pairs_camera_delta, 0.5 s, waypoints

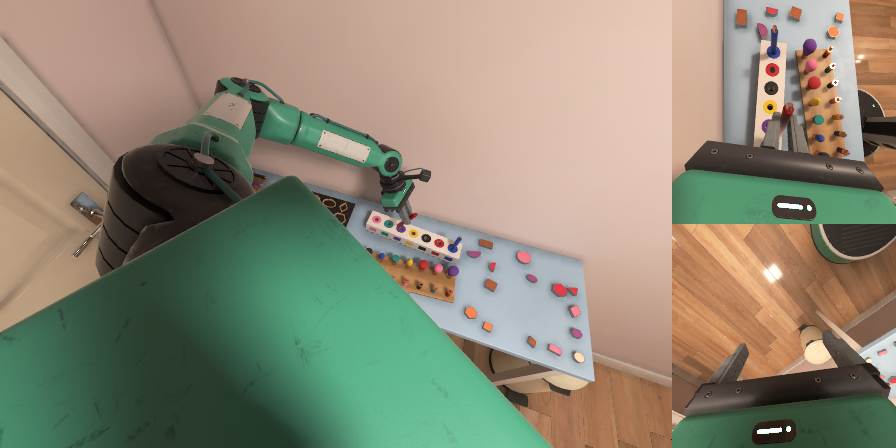R 625 575 351, 0 54 84, -62 -66 43, 110. L 216 -17 875, 43 71 55, -52 70 -50, 12. Base. Head 52 57. Camera 863, 0 -54 -84

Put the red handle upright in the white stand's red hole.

R: position x=+0 y=+0 z=+0 rotation rx=+0.0 ry=+0.0 rz=+0.0 | L: position x=+112 y=+38 z=-4 rotation rx=-10.7 ry=+19.1 rz=-8.5 grip=-12 | base forward=+0 left=+0 turn_left=+0.0
